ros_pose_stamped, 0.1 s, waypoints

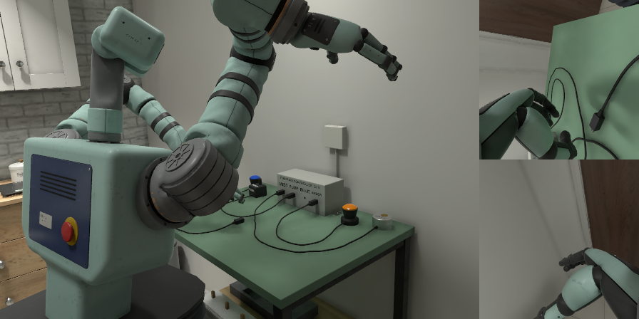R 225 -444 434, 86 -6 -51, -19 -96 -21, 81, tips 13 -10 103, 18 89 104, 3 90 105. L 470 14 70, 56 -14 -82, 24 97 0, 15, tips 14 -20 90, 14 -59 92, 5 -36 62. Base. Camera -306 -647 424, 75 62 -22, 63 -78 -6
right_pose: {position: {x: 0.2254, y: -0.4438, z: 0.4342}, orientation: {x: -0.858, y: 0.134, z: -0.493, w: 0.044}}
right_gripper: {position: 0.0806}
right_thumb: {thumb_x: 0.0126, thumb_y: -0.0103, thumb_z: 0.1033}
right_index: {index_x: 0.0178, index_y: 0.0890, index_z: 0.1043}
right_middle: {middle_x: 0.0034, middle_y: 0.0896, middle_z: 0.1053}
left_pose: {position: {x: 0.4704, y: 0.0145, z: 0.0702}, orientation: {x: 0.113, y: 0.946, z: -0.038, w: 0.301}}
left_gripper: {position: 0.0152}
left_thumb: {thumb_x: 0.0142, thumb_y: -0.0200, thumb_z: 0.0904}
left_index: {index_x: 0.0140, index_y: -0.0591, index_z: 0.0916}
left_middle: {middle_x: 0.0050, middle_y: -0.0365, middle_z: 0.0622}
base: {forward: 0.0000, left: 0.0000, turn_left: 0.000}

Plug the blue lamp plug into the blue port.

right_pose: {position: {x: 0.2262, y: -0.4440, z: 0.4340}, orientation: {x: -0.858, y: 0.134, z: -0.494, w: 0.043}}
left_pose: {position: {x: 0.4594, y: 0.0185, z: 0.0622}, orientation: {x: 0.109, y: 0.949, z: -0.035, w: 0.294}}
left_gripper: {position: 0.0154}
left_thumb: {thumb_x: 0.0140, thumb_y: -0.0196, thumb_z: 0.0903}
left_middle: {middle_x: 0.0052, middle_y: -0.0364, middle_z: 0.0609}
base: {forward: 0.0004, left: -0.0007, turn_left: 0.000}
